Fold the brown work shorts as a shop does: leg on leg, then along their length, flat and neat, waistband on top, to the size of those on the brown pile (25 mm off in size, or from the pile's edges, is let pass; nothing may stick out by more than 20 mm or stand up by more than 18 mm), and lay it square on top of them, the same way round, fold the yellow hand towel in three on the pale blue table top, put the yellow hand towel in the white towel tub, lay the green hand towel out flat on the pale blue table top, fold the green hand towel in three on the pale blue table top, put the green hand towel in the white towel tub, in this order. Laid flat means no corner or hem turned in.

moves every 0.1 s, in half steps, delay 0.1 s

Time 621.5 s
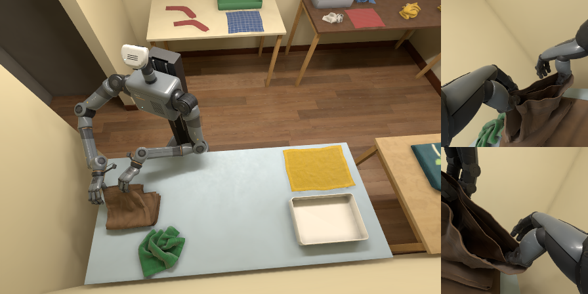C562 R332803326520572433496433426038t517520624i526574625m506574624r485574621e290762454 L364789339474577441531564570000t517458621i525442625m506442625r487448621e465798411

R501502504t500502500m500498500r500499500
R501502504t499504500i500496500m500495500r500496500
Ri500496500
R499502504t499504500i500496500m500495500r500495500
R499504504t499504500i500496500m500495500r500496500
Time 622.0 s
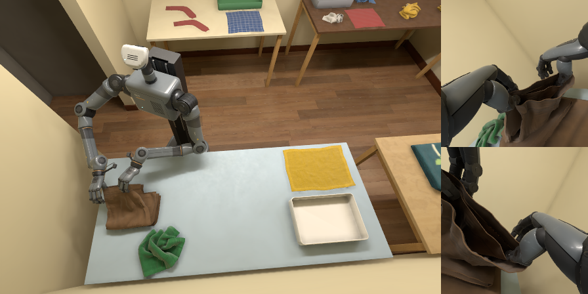C562 R332804327520572433496433426028t517525623i526570625m506569624r486567621e290762455 L364789339474577441531564570000t517458621i525442625m506442625r487448621e465798412

R501504504t499504500i500496500m500495500r500495500
R501502504t499504500i500496500m500495500
R499502504t499504500i500495500m500495500r500495500
R500502502t499504500i500495500m500495500r500495500e498494500
R500502502t499504500i500495500m500495500r500495500
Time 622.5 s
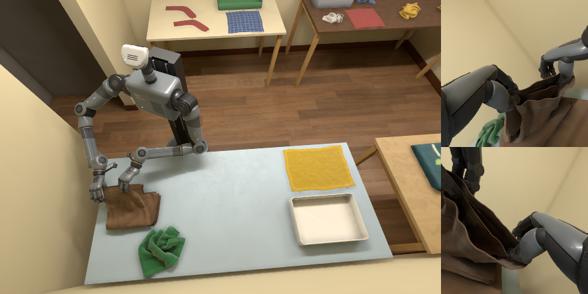C562 R332805328520572433496433426015t518531624i525563625m506561625r486561621e290762455 L364789339474577441531564570000t517458621i525442625m506442625r487448621e465798412

Rt499504500i500495500m500495500r500495500
Rt499504500i500495500m500495500r500495500
Rt499505500i500495500m500495500r500495500
Rt499505500i500495500m500495500r500495500
Rt499505500i499495500m500495500r500495500
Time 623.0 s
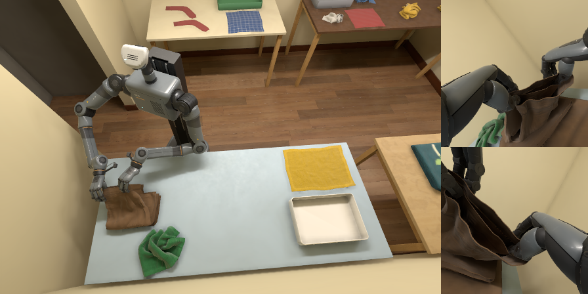C562 R332805328520572433496433426002t517537624i524556625m506554625r487553621e290762455 L364789339474577441531564570000t517458621i525442625m506442625r487448621e465798412

Rt500506500i499494500m500494500r500495500
Rt500505499i499493498
Rt500509497m500496498
Rt501517495i499490497m500494497
Rt502523492i499488495m500492495
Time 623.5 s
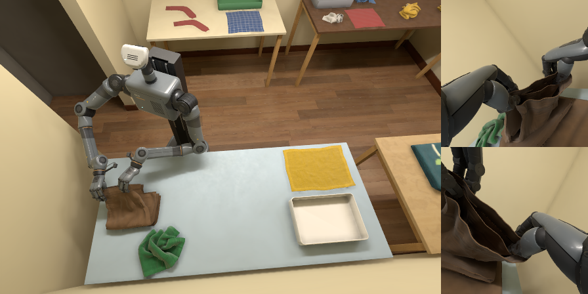C562 R332805328520572433496433426000t517536625i524553626m506551626r487547621e290762455 L364789339474577441531564570000t517458621i525442625m506442625r487448621e465798412

Rm500492496
hold
Ri499488496
R500498500
R500496500
R500494500501500502500t502523492 L502498500500498500500
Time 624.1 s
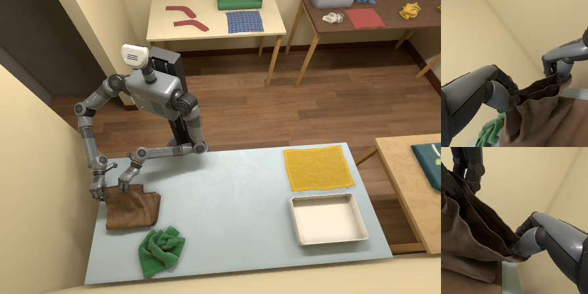C562 R332805328520572433496433426000t517536625i524552625m506551626r487547621e289761455 L364789339474577441531564570000t517458621i525442625m506442625r487448621e465798412

R502490500503500503500 L504496501502498500500
R502486499505500503500 L504496499
R503482497505498505500 L506494499502498499500
R503478495505498505500 L507492497
R501474494506500508500 L505490495502498499500
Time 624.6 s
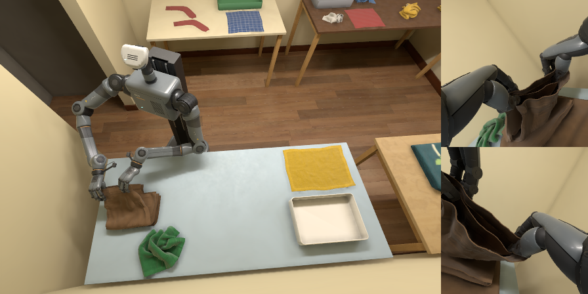C562 R332801328518575436498435424000t517536625i524552626m506551626r487547621e288756453 L365788339475578442530563572000t517458621i525442625m506442625r487448621e464798411

R502470492506500508500 L506488493502498499500
R502468490508500508500 L506484493505498497500
R503468488510500509500 L507480489507498497500
R504466482510500509500 L506474483509498498500
R505466479510500509500 L505470477509498496500
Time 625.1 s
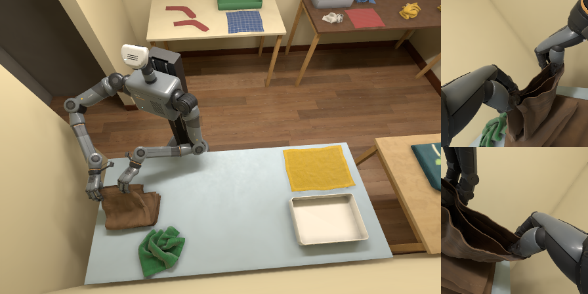C562 R333794325512581442503442419000t517536625i524552625m506551626r487547621e287740447 L366784336478581445530559575000t517458621i525442625m506442625r487448621e462796408

R503466476508500508500 L506466475507498496500
R504466474508498508500 L507466471507496497500
R504468472510498509500 L505466468509496498500
R504470472511500507500 L503468468509498496500e481478465
R502474472509502506500 L505470468509498496500e483476465
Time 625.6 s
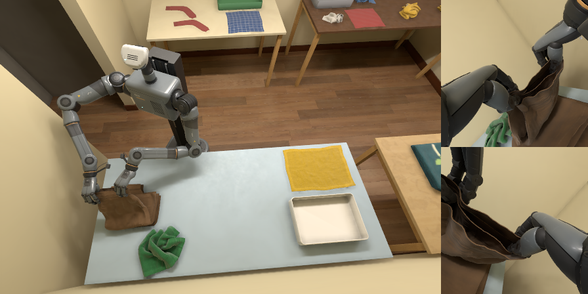C562 R334785318507586450508450414000t517536625i524552625m506551626r487547621e292725438 L368776328481585451530552580000t517458621i525442625m506442625r487448621e457792400

R502478472509500504500 L505474468509498498500e484478470
R502478472510500502500 L503474468507498497500
R502478472510500500500 L504476466507498496500
R502478472510500500500 L504476464507498497500
R501480469508500502500 L505478462507500497500
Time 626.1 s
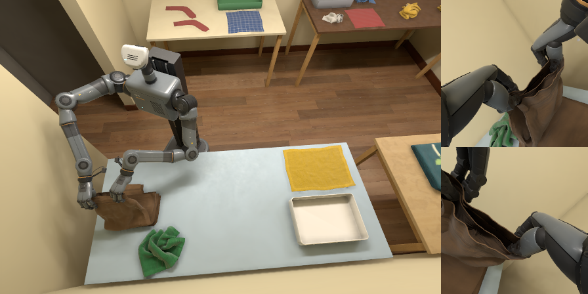C562 R335779311505591458509458410000t517536625i524552625m506551626r487547621e301713430 L369769320485590458530544584000t517458621i525442625m506442625r487448621e452786392

R503482470508500502500 L505480462509500498500t504474487
R503484470510500502500 L505480462509498498500
R500486471508500502500 L504482464507498497500
R502488476506500501500 L504484466505498497500
R501490478506502501500 L505488470505498497500
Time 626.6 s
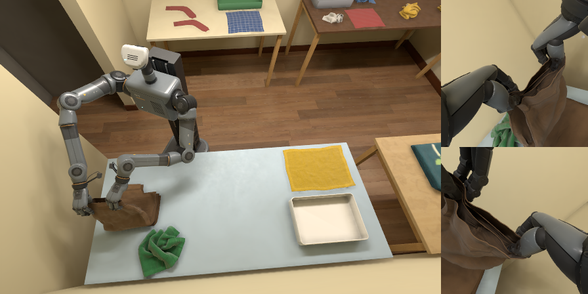C562 R335775303504594465510465407000t517536625i524552625m506551626r487547621e313706423 L369765310487593465531537588000t517458621i525442625m506442625r487448621e447779386

R500492482506502501500 L503490476
R501494486504500501500 L505492481502500499500
R500496492 L503494486r500501500
R499500496502500500500 L502496492
hold
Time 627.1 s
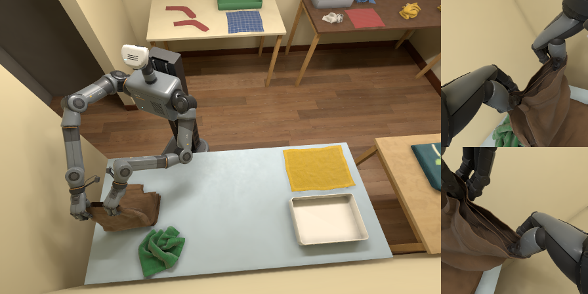C562 R336774298503595469510469405000t517536625i524552625m506551626r487547621e321704419 L370762304488594468531534589000t517458621i525442625m506442625r487449621e446776384

R500500500 L502500499
hold
hold
hold
hold
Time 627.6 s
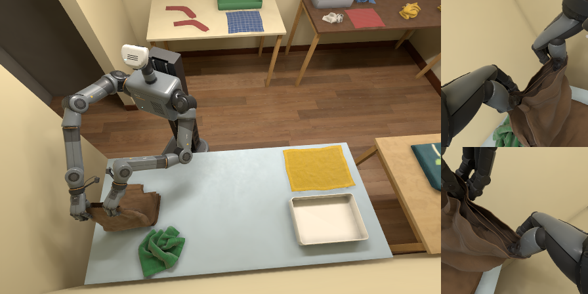C562 R336774298503595470509469405000t517536625i524552625m506551626r487547621e321704419 L370763304488594468531534589000t517458621i525442625m506442625r487449621e446776384

hold
hold
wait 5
R499500504 L501498502
R499502506498500500500 L501500506
R498502510 L500502510
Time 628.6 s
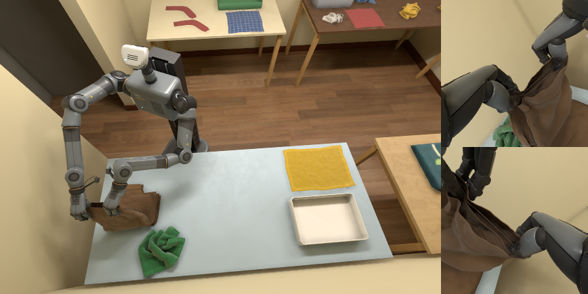C562 R336774298503595469509469405000t517536625i524552625m506551626r487547621e320704420 L370763304488594467531535589000t517458621i525442625m506442625r487449621e446776384

R497506514498500500500 L498502516498500501500
R496506518496500499500 L499504522496500501500
R497508522494500499500 L498506526496500501500
R496508526494500501500 L499510531496498501500
R495512530494500501500 L498512534494500501500
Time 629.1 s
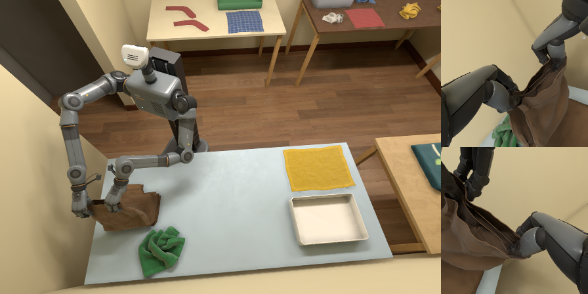C562 R335775303503594465509465407000t517536625i524552625m506551626r487547621e312706424 L369764310487593464530538587000t517458621i525442625m506442625r487449621e448780387

R497512532492498498500 L497514538493500503500
R496514534490498498500 L497516540493500503500
R496516536490500500500e454530530 L496520542493500503500
R496518536490500500500 L496522544491500502500
R498518534490500498500 L498524543491500502500
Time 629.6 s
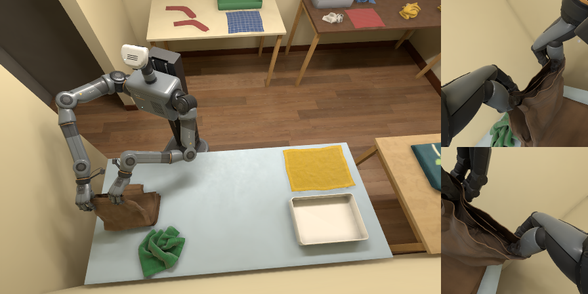C562 R335779312504591458509458410000t517536625i524552625m506551626r487547621e299714431 L368769321485589458529545584000t517458621i525442625m506442625r487449621e452787394

R496518534490500498500 L499526541493500503500e521522523
R494520534490500500500 L497528540493500503500
R497522532492500500500 L497530538493500503500
R497522532492498498500 L497532538493500503500
R497522530492498498500 L497532538491500502500
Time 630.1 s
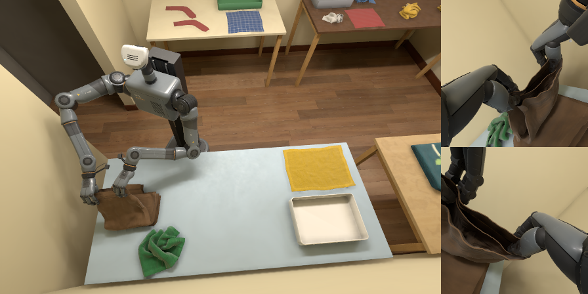C562 R334785320505587451509451413000t517536625i524552625m506551626r487547621e291724439 L367777331483586451528551581000t517458621i525442625m506442625r487449621e457793402

R497526530492500500500 L498536536492500500500
R498526528490500500500 L499538533494500501500
R498528528490500498500 L499538531493500503500
R496530526492500498500e488536524 L497538530493500503500
R497530522494500501500 L498540528493500503500
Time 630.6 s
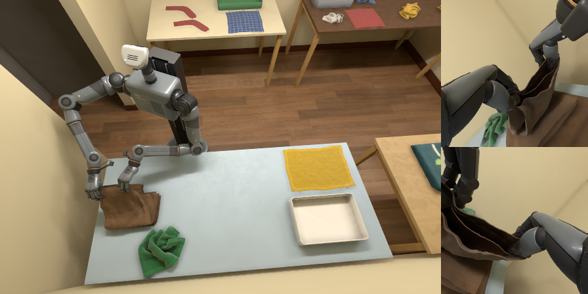C562 R333793327506583445508444417000t517536625i524552626m506551626r487547621e287736446 L367787340482582445527558577000t517457621i525442625m506442625r487449621e462798410

R497530520494500501500 L500542527495500503500
R499532520494500499500 L500542525496500501500e520506519
R498532518494500499500 L499542522496500501500
R496534516494500499500 L499544520496502501500
R496536516494500499500 L500546518496502501500
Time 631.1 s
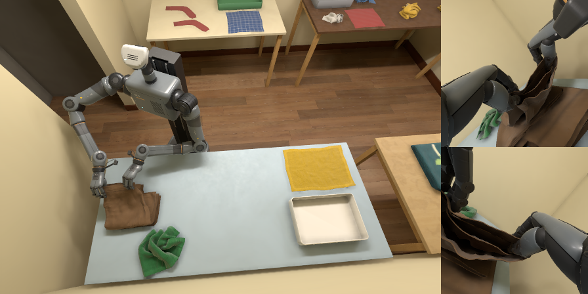C562 R333802332506580440508440421000t517536625i524552626m506551626r487547621e286745451 L366799346480579442526562574000t517457621i525441625m506442625r487449621e466800416

R499534514 L500546516496500501500
R499532512496498499500e502524511 L501544515496500501500
R498528510496500501500 L501540513498500501500
R498528508496500499500 L502536509498500501500
R499522506 L501530506
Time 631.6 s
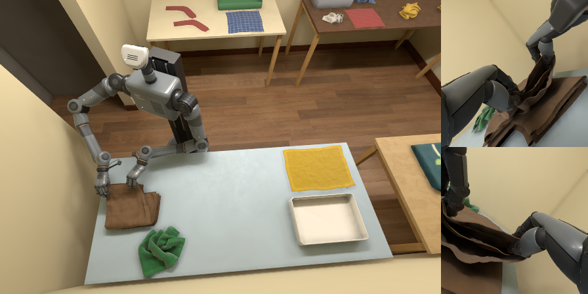C562 R333811336506577437508437423000t517536625i524552626m506551626r487547621e286753454 L366810350479576439525565572000t517457621i525441625m506442625r487449621e469801421

R499520504498500500500 L501526506
R498514501 L501522504
R498510501 L501516502
R498506500 L502510500
R498504500 L502506499
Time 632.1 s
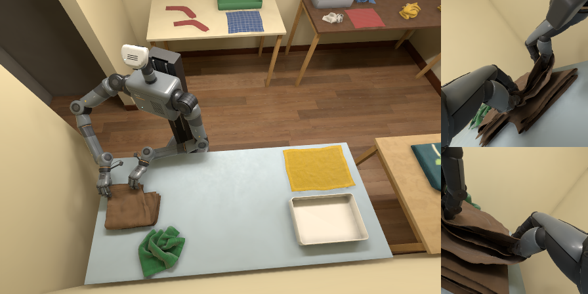C562 R333815337507577436508436424000t517536625i524552626m506551626r487547621e287756455 L366815351478576439525565572000t517457621i525441625m506442625r487449621e469801422

L502504499498498500500
hold
L502498499500500500500
L502498499
hold
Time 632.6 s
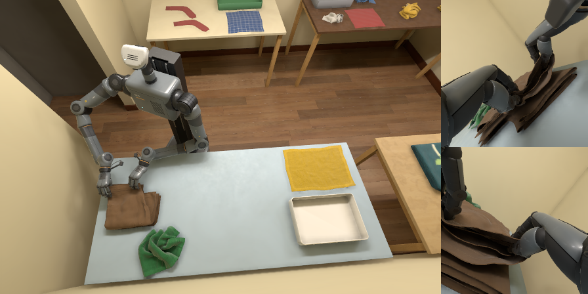C562 R333815337507577436507436424000t517536625i524552626m506551626r487547621e287756455 L366816351478575438525566571000t517457621i525441625m506442625r487449621e469801422

hold
L502502499
L500506498
L499510498e499498494
L499510498
L499510498
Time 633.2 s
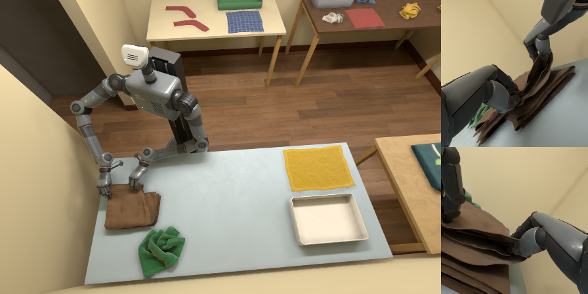C562 R333815337507577436507436424000t517536625i524552626m506551626r487547621e287756455 L365818351478575438525566571000t517457621i525441625m506442625r487449621e469801421

L498508500
hold
hold
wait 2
L500498498
L499496496t502482492i499516494m500508496r500498500
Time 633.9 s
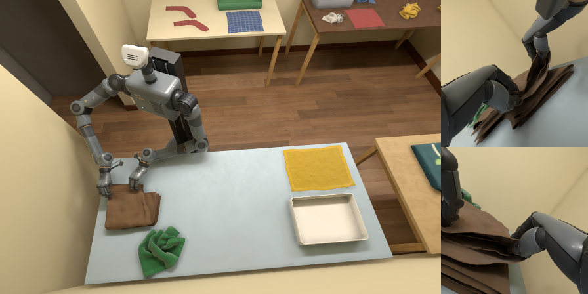C562 R333815337507577436507436424000t517536625i524552626m506551626r487547621e287756455 L365818350478576438525566571000t517457621i525441625m506442625r487449621e468801421

L497494495t500497499i500506498m500502499r499494500
L497492495t500510502i500497500m500496500r499493500
L497490495t499509502i500499500m500499500r499493500
L497490497t499514502i501493500m500493500r499492500
L498492501t499508501i500498500m500498500r500496500
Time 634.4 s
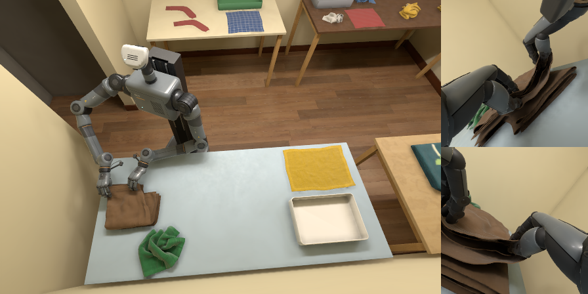C562 R332815336506577436507436424000t517537625i524552626m506551626r487547621e287756455 L364817349479576438525565571012t517468624i525439625m506439625r486440621e467801420

L501494506t500508500i501494500m500494500r499492500
L500496510t501500500i500499500m500499500r500497500
L501496513t500504500i501494500m500494500r499493500
L501496515t500501500i500498500m500498500r500498500
L502496519t500505500i501494500m500495500r500495500
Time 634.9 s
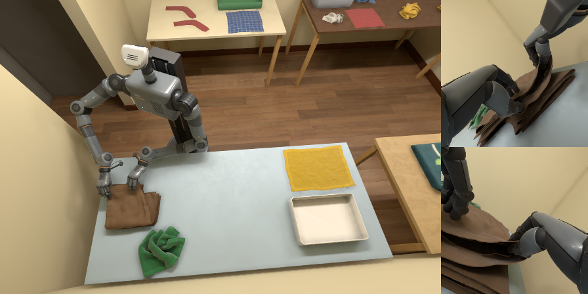C562 R332815336507577436507436424000t517537625i524552626m506551626r487547621e287756455 L364815352479576438525565571026t517475624i525432625m506432625r486432621e468801422

L503496521t500501500i500499500m500499500r500499500
L503496521t500504500i500496500m500496500r500496500
L505498524t500501500i500499500m500499500r500499500
L505496524t500503500i500497500m500497500r500497500
L505496524
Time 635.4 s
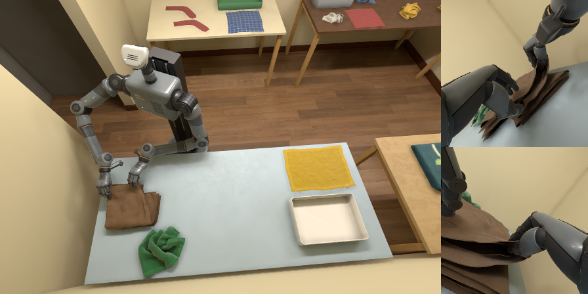C562 R332815336507577436507436424000t517537625i524552625m506551626r487547621e287756455 L365814358478576438525566571033t517478624i526429625m506429625r485428621e469802425

L505498522e507500504
L504498517
L502498511
L501498506
L501498504
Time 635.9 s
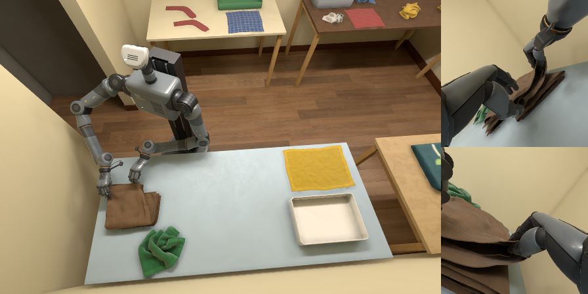C562 R332815336507577436508436424000t517537625i524552625m506551626r487547621e287756455 L366814362479576438525565571036t517479624i526427625m506427625r485427621e471802426

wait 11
Rt503531487i499483492m500489494
Rt505539482i498478490m500487493
R500500498t505535484i498480491m500489494r500501500
Rt503521491i499490495m500495496r500505500
R501498496t501506497i500500499m500502498r499507500
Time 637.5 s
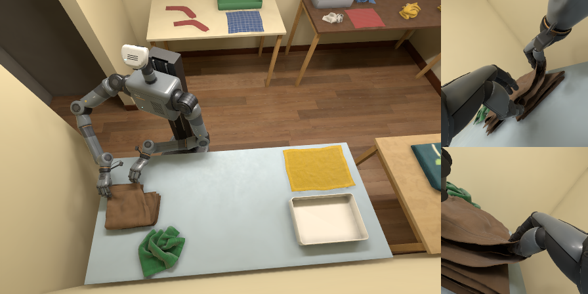C562 R332815336507577436507436424000t516538625i524552625m506551626r487549621e287756454 L366814362479576438525565571036t517479624i526427625m506427625r485427621e471802427

R501498496t501496499i501510500m500509499r499510500
R503498497t501500499i500503499m500504499r500505500
Rt501494500i501508499m500508500r499508500
R502498499t500496500i500503500m500503500r500504500
R502498499498500501500t500491500i501508500m500508500r499509500
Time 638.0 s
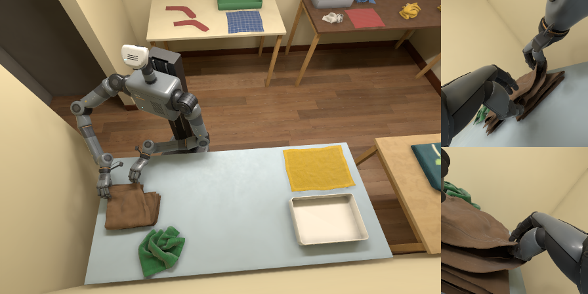C562 R333815335506577436508436424011t517534624i525561624m506561625r486560621e288756454 L366814362479576438525565571036t517479624i526427625m506427625r485427621e471802427

R503498503t500496500i500504500m500504500r500504500
R503500505500500500500t500493500i501507500m500507500r499508500
R504500509t500497500i500503500m500503500r500503500 L500500500
R504500511t500494500i501506500m500506500r499506500
R501502515i500503500m500504500r500503500
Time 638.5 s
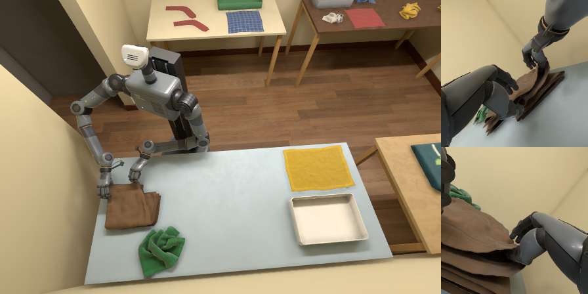C562 R334814337506576436508435424026t517526624i525568624m506568625r485569621e287756455 L366814362479576438525565571036t517479624i526427625m506427625r485427621e471802427

R500502518t500495500i500505500m500505500r500505500e494492509
R501502521t500496500
R501500523t500496500i500503500m500503500r500503500
R500502525i500503500m500502500r500503500
R498502524i500502500r500502500
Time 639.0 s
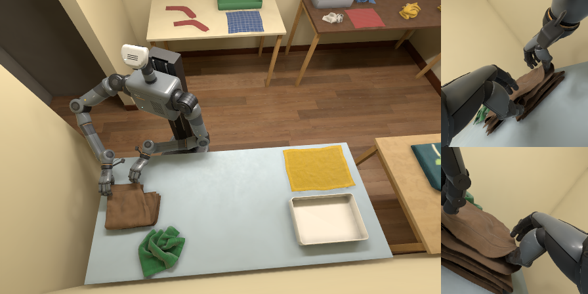C562 R334815343506576436508435424038t517519623i526574624m506574625r485574621e285755458 L366814362479576438525565571036t517479624i526427625m506427625r485427621e471802427

R498502526t500499500m500501500
R495502530t500499500m500501500
R497500530t500499500i500501500m500501500r500501500
R497500530
R499500531e492490519
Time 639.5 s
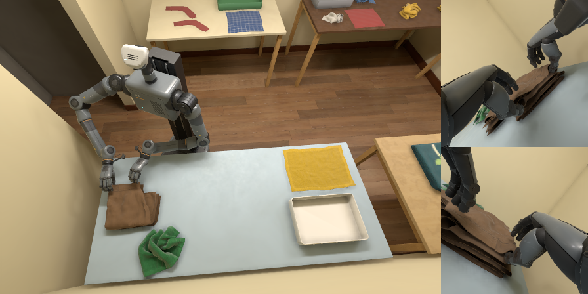C562 R333815351506576436508435424041t517518623i526576624m506576625r485576621e283754464 L366814362479576438525565571036t517479624i526427625m506427625r485427621e471802427

R499498533e492488519
R498498528e492488519
R498498526e494492517
R499496522e494490515
R498496518
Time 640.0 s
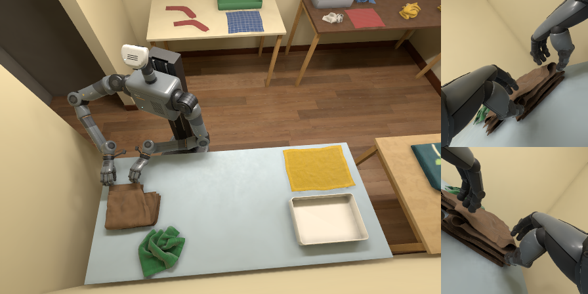C562 R333814358506576436508435424041t517518623i526576624m506576625r485576621e281751469 L366814362479576438525565571036t517479624i526427625m506427625r485427621e471802427

R499498514
R500500508
R501500504
hold
hold
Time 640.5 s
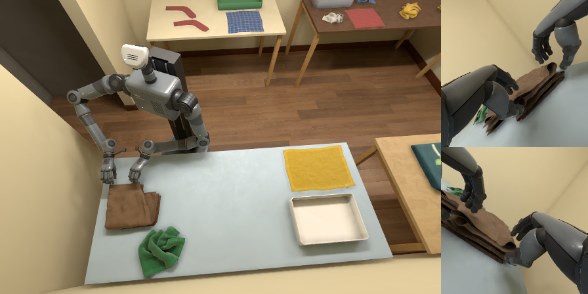C562 R332814361506576436508435424041t517518623i526576624m506576625r485576621e280750471 L366814362479576438525565571036t517479624i526427625m506427625r485427621e471802427

hold
L502500500500502500500
hold
L506498499500506500500
L508498500500508500500
R500498500 L512498501500510500500
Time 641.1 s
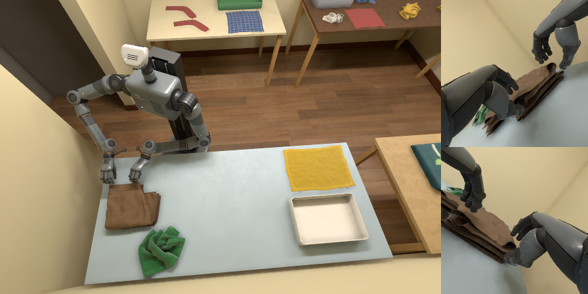C562 R332814360506576436508435424041t517518623i526576624m506576625r485576621e280750471 L367814362476576439528566570036t517479624i526427625m506427625r485427621e474801426

L515498499500512500500
L518500500500516500500
L518500500500518500500
L518500500500518500500
L516498500500518500500
